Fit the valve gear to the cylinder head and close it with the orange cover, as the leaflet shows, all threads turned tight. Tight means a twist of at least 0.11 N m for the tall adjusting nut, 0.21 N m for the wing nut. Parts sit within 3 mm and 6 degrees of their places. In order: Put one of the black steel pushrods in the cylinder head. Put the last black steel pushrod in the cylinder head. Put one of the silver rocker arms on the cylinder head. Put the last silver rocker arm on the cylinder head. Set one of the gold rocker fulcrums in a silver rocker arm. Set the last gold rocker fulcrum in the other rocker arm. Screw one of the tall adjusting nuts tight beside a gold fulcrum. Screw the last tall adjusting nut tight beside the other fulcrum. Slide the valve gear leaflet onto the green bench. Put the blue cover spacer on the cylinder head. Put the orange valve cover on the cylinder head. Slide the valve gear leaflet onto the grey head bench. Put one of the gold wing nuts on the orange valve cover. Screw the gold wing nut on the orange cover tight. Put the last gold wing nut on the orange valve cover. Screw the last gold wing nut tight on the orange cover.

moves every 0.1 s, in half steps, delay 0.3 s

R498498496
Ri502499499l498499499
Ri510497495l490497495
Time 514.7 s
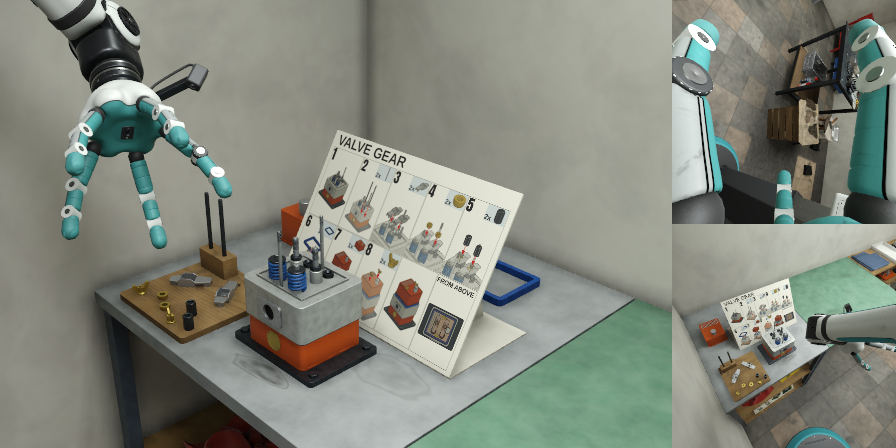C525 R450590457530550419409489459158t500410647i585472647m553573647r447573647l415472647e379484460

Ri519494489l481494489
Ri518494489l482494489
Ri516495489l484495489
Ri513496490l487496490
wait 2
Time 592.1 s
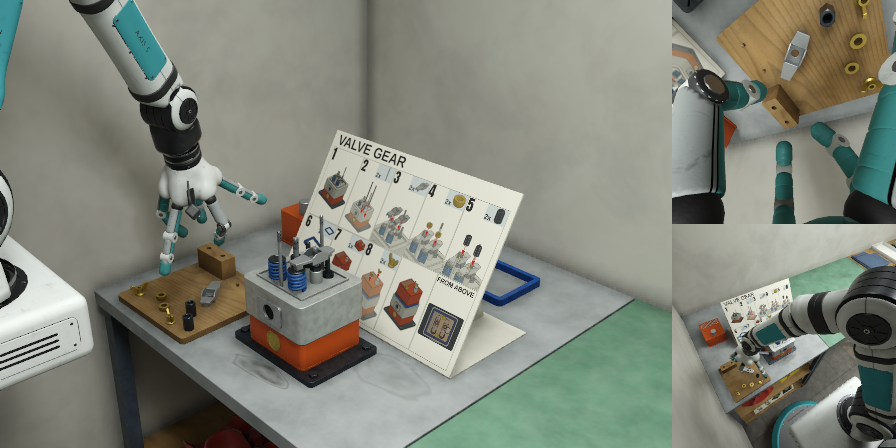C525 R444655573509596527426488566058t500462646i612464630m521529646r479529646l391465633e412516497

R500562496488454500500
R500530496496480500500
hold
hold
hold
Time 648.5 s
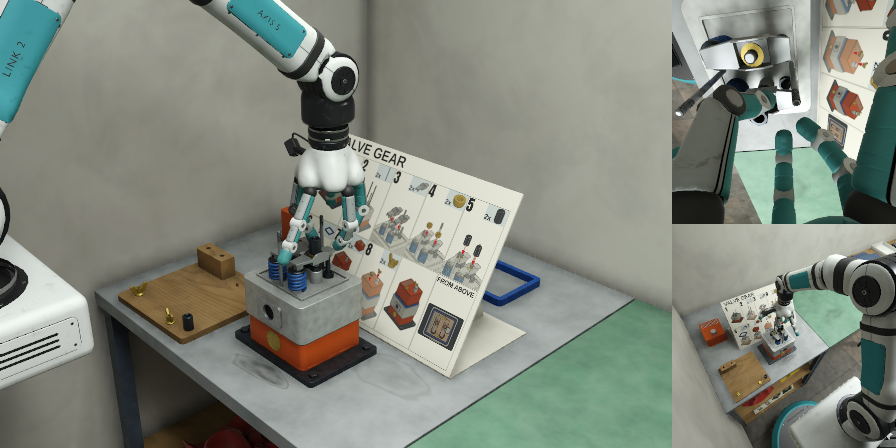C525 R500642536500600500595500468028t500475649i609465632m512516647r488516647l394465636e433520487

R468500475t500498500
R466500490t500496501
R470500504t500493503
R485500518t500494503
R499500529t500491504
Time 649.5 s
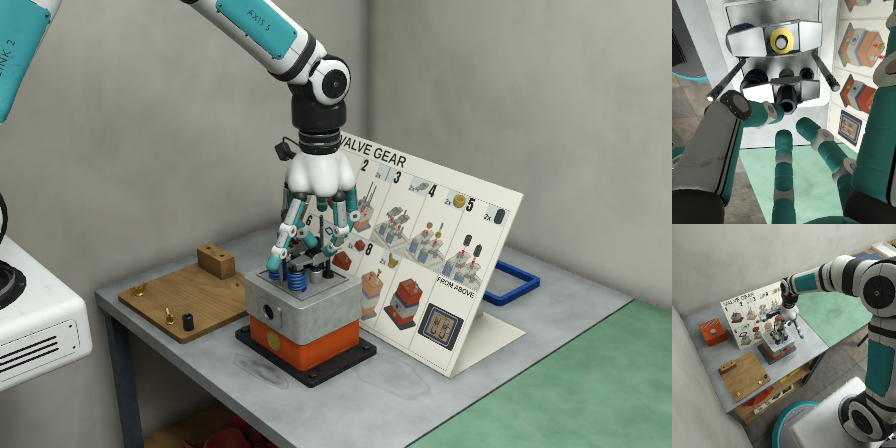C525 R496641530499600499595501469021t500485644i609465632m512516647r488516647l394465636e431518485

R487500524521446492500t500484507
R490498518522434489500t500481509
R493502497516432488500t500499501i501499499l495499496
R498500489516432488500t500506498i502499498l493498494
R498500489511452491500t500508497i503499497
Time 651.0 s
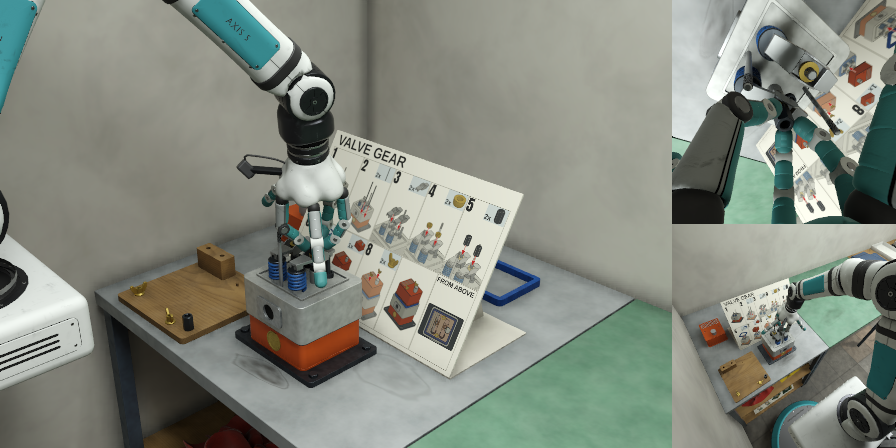C525 R493642534504598519592490537017t500484647i613463629m510513647r490513647l389464631e426514480

R498500497503586517500t500515492i496501503m493491492r506490492l501500500
R498498497504590519500t500524485i494502505m488485486r510483485l504501503
R498498497504590519500t500527481i494502505m484481483r512477482l506502505
R499496498503590517500t500525483i494502505m483483484r509477484l506502505
R500496500503590517500t500523484i494502505m481484484r507480487l504501503
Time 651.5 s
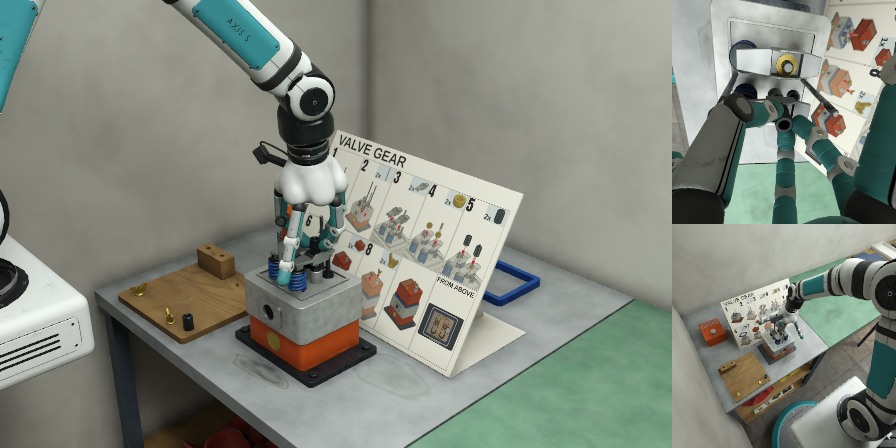C525 R494642534504598519599499484013t500486646i611464630m510510647r494513647l390464632e426514480

R503496501505590516500t500525483i494502504m480483483r505480488
R504496502505592516500t501525483i494502504m479484483l502500501
R499496498503590517500t501523485i494502504m482488487r503479489l501500500
R498496497503564512500t501524483i493502504m482489487r504476486
R498496497501528506500t501525482i493502504m481490486r501474485
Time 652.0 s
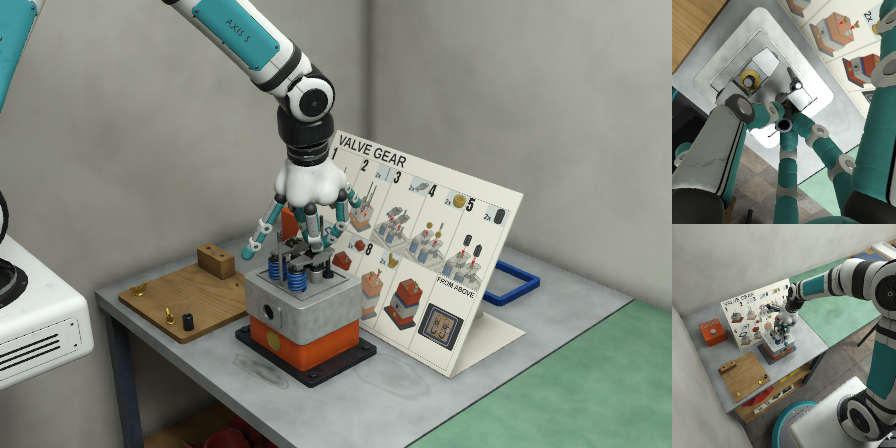C525 R494642534504598519551514415010t500487646i602467637m510506645r497513645l400467640e427514480

R498496497501506502500t501525482i494502504r499473485
Rt502525482i495502503m480491487r499472485
R497496495t502523484i496501502m484490488r502475486
R497496495501486497500t501511494i499500500m493496496r503489495l498499499
R497496495501468495500t500500499i503499498m500501500r500501500l499500500
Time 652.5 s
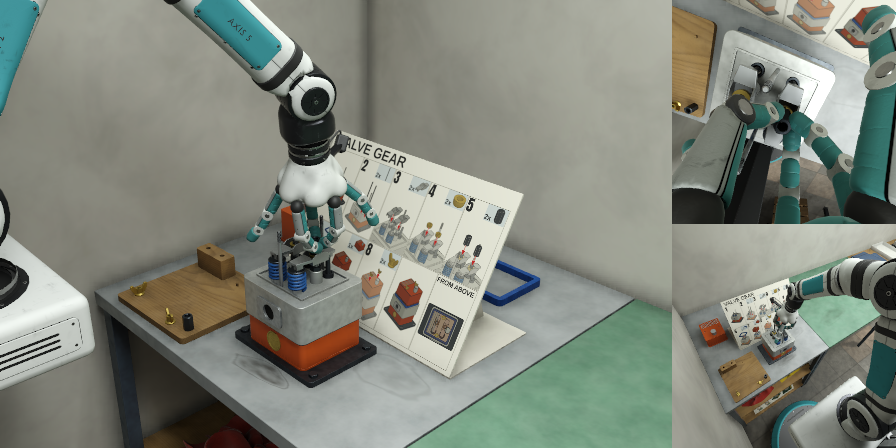C525 R494642535504598518515518403010t500487646i593470643m511505644r499514645l405469643e427515480

R497496495500462493500t500499500m500501500
R498496497499464494500r499501500
R499494498500472496500t500500499m499501499r499501500
R499494498500480496500t500499499i504499498m500503499r497502500l496498497
R498494497499460491500t500496499m501505499r496503500
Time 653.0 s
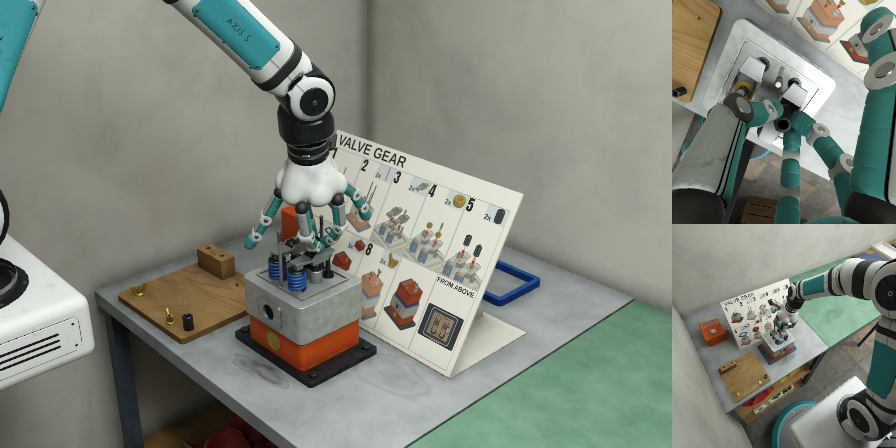C525 R494642534504598519533517407013t500485646i593470643m512506645r500515645l405469643e426514479

R498496497498426485500t500496500
R501498497497408483500t500498500m501503500
R502498499497404483500i506498497m500502501r497500501l493498496
R501500497496404481500t500500501i510497494m499503502r495499501l488497492
R498504497496404481500i511496492m499503502r495498501l485496488
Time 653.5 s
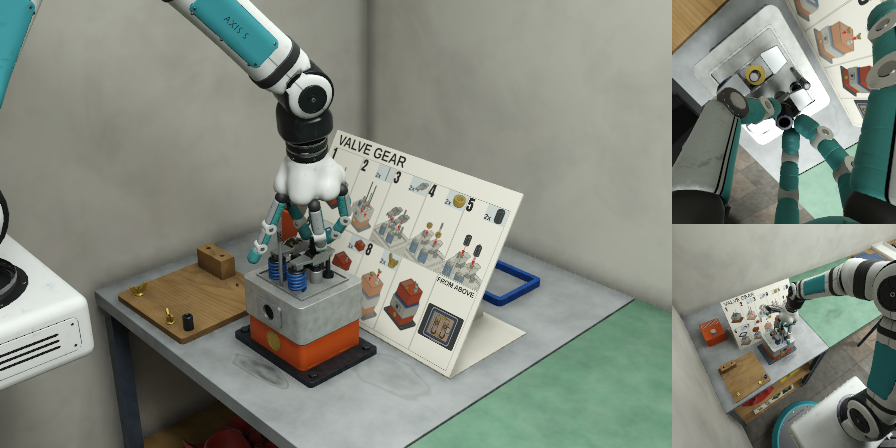C525 R493641534504598519576510435021t500481646i597469641m513511644r496518645l406469644e426514479

R499504498499432487500t500499501i508497493m499503501r496499501l489497491
R499502498500472496500r497499500l491497492
Rr498500500
Ri507498494m499501500
Rt500501500i506498495r499500500
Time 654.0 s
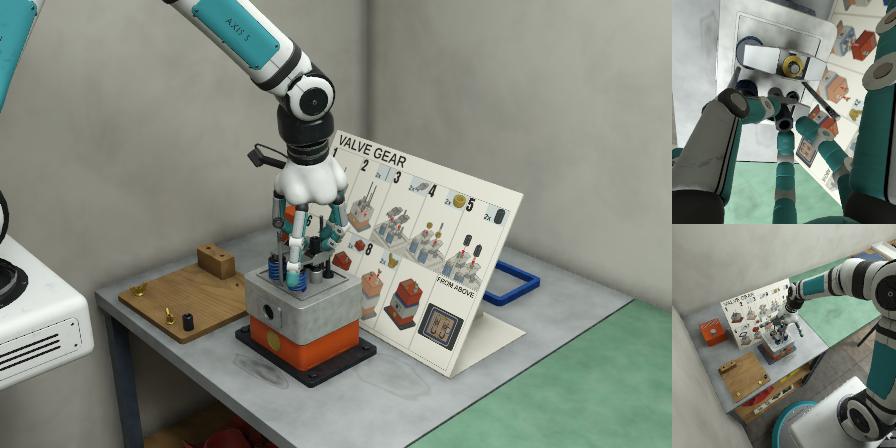C525 R493642534504598519600495505023t500481647i607465634m512515646r490516646l392465633e426514480

R501498497500502500500t500504500m497497500r502497500l499500499
R501498497500504500500t500505500r502496500
R499498498501508502500t500505500m497496500
R499498498501512502500t500505500m497496500r503496500
R501498497501536506500t500500499m497496500r503496500
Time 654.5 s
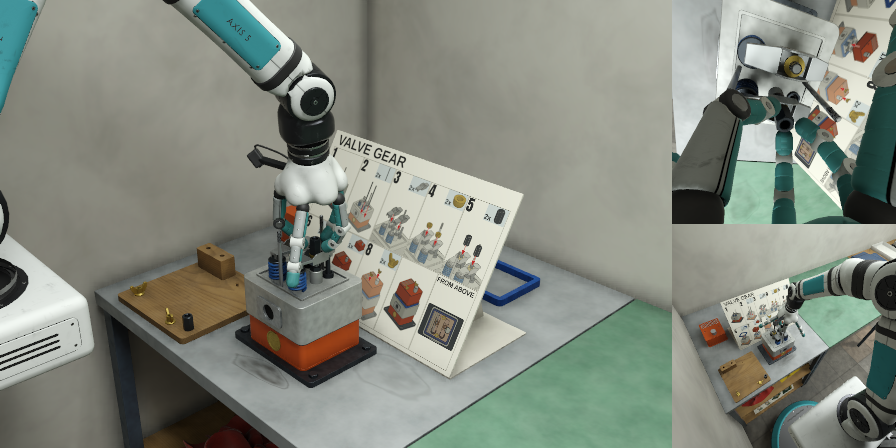C525 R494642534503598518600496505021t500482647i612463630m511515647r489515646l388463630e427514480

R499498498503568512500t500503499m499499500r501499500
R499498498503586517500t500513492i497501502m493491493r505492494l503501503
R498498497503590517500t500523485i495502505m488485487r510485488l505502505
R501498497503590517500t500528480i494502505m485480483r513481484l506502505
R502496499505590516500t500527481i494502505r511482486l506502505
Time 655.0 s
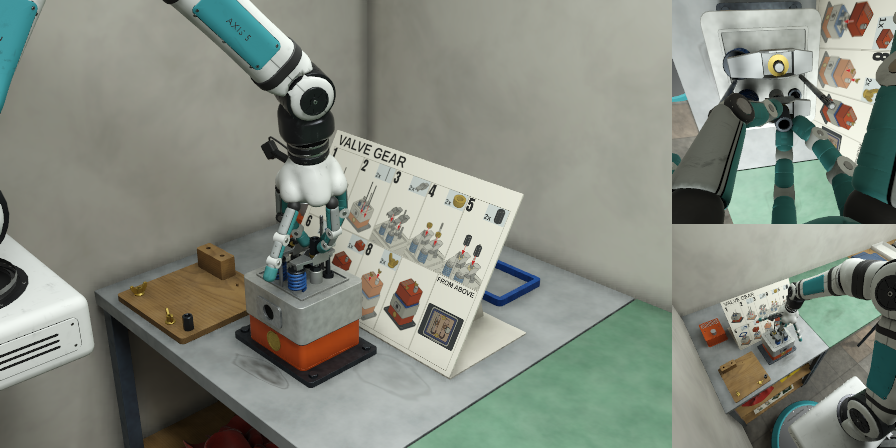C525 R494642534503598519594503467015t500485647i613463629m509512648r491512647l388464629e427514480

R502496499505592516500i494502505m484483484r508481486l506502505
R498496497503590517500i494502505m485485486r508479486l506502505
R500496496503564512500i494502504m483487486r505478486l506502504
R500496496i494502504r502476486l506502504
R500496496501506502500t501525482i495502503m480489486r500475486l505502503
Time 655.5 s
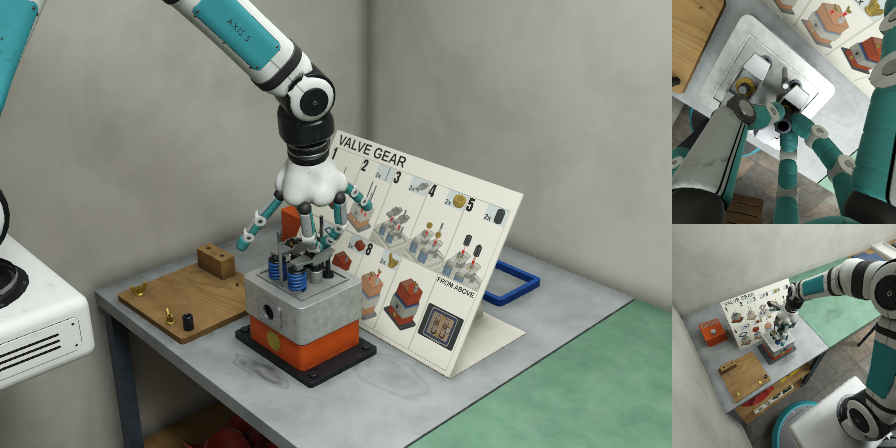C525 R494642534504598519543515411010t500487646i605466635m510507645r496514645l394466635e427514480

Rt501525482i494502504m480490486r500474486l506502504
Rt501523484m484488488r503476487
R500496496501486497500t500511494i499500501m492495496r502491496l501500500
R500496496500468493500t500500499i503499498m500501500r500501500l497499498
R500494496500462493500t500499500r500501500
